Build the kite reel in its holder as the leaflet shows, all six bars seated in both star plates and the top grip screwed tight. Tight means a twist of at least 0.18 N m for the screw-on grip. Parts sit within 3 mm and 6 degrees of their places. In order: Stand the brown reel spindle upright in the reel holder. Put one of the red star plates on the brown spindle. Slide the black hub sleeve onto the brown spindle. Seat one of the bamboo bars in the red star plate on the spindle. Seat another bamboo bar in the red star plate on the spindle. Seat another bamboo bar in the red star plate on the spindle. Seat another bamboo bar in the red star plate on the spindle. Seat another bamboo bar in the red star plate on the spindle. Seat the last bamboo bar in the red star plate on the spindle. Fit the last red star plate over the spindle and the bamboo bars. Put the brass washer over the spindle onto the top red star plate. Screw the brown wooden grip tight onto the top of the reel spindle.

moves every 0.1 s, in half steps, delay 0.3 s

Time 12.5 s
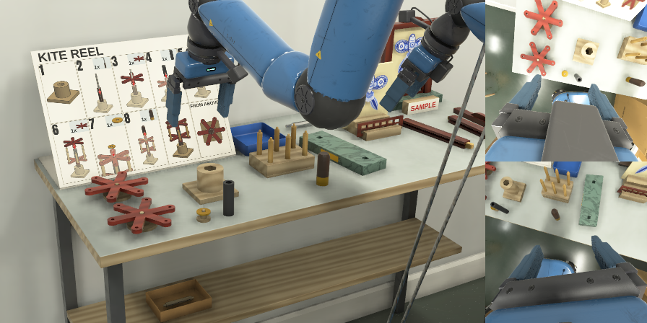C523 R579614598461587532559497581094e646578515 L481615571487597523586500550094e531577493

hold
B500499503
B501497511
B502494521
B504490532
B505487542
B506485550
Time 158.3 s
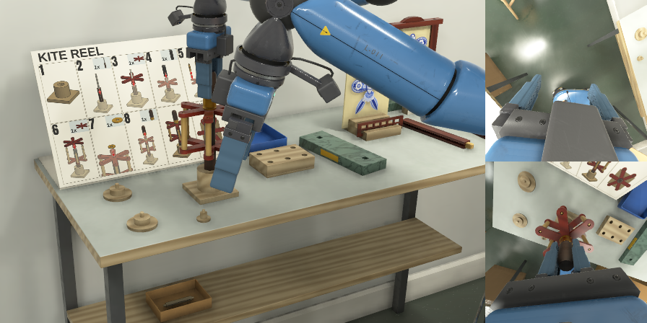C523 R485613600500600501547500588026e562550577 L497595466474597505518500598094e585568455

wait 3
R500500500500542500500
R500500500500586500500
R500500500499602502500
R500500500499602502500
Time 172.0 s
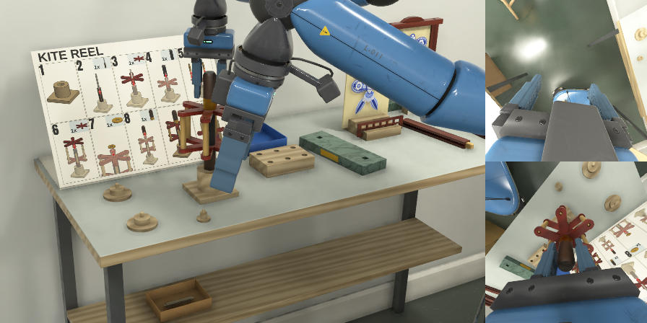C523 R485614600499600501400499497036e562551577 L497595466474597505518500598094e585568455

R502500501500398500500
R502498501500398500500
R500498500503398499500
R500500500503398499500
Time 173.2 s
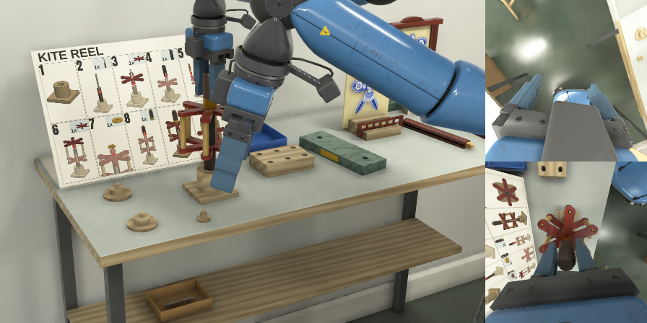C523 R485614600500600500573501431036e562550577 L497595466474597505518500598094e585568455

R501500498500460500486
R500498500500488500500
hold
hold
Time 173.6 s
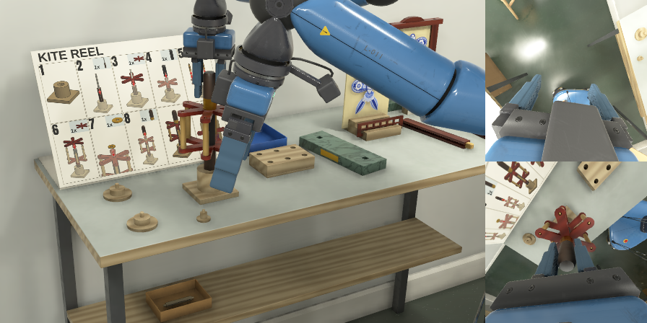C523 R485614600499600501599501489033e562550577 L497595466474597505518500598094e585568455

hold
R500500500500500500493
R500500500500500500504
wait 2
R500500500500542500500
R500500500499584502500
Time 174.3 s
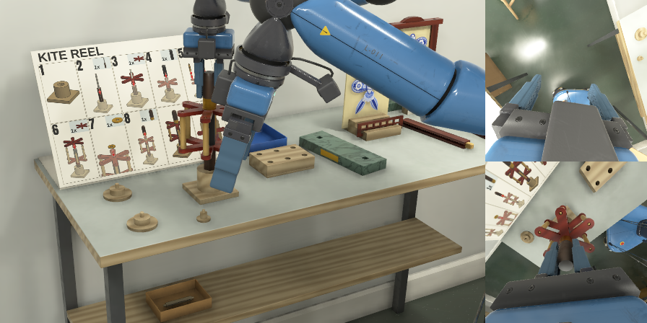C523 R485614600500600500600500492026e562550577 L497595466474597505518500598094e585568455

R500500500499598502500
R500498500499598502500
R498498499499598502500
R498498499499598502500
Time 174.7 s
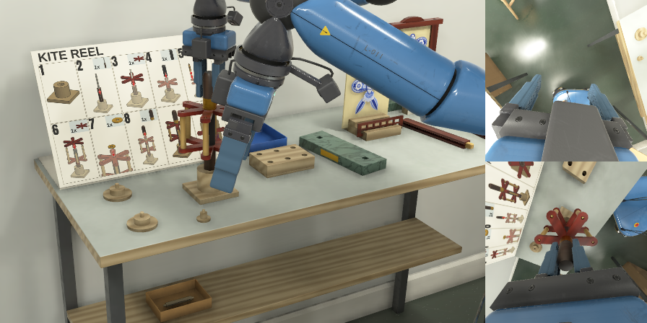C523 R485614600500600500588500453026e562550577 L497595466474597505518500598094e585568455

R498498499499598502500
R500498500501598503500
R500498500501600503500
R500498500499600502500
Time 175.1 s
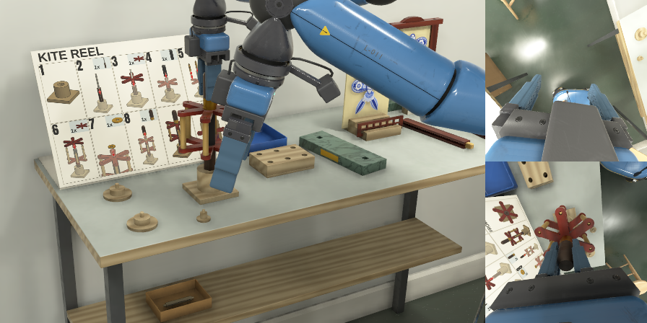C523 R485614600500600501532500405026e562550577 L497595466474597505518500598094e585568455

R499498502499598502500
R500498500501598503500
R498498499501598503500
R498498499499598502500
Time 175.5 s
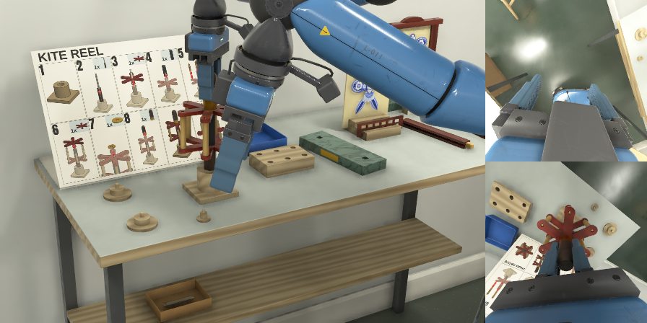C523 R485614600500600500458500409026e562550577 L497595466474597505518500598094e585568455

R500498500499600502500
R500498500499598502500
R498498499499592502500
R498498499499584502500
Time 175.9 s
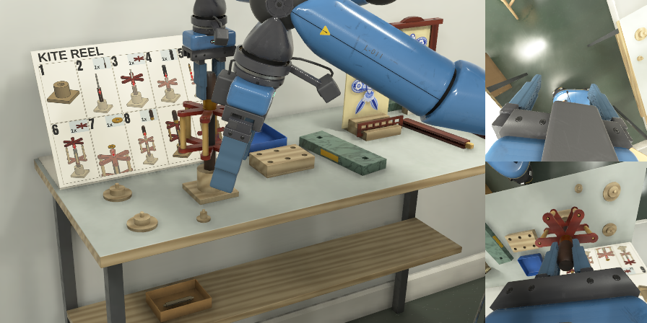C523 R485614600500600501408500462026e562550577 L497595467474597505518500598094e585568455

R498498499499576502500
R498498499499568502500
R498498499501556503500
R500500500501544503500
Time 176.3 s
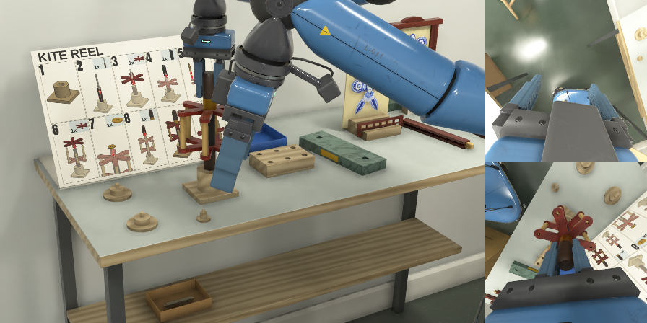C523 R485614600500600501404500526027e562550577 L497595466474597505518500598094e585568455

R500500500499526502500
hold
R499500502502502501500
hold
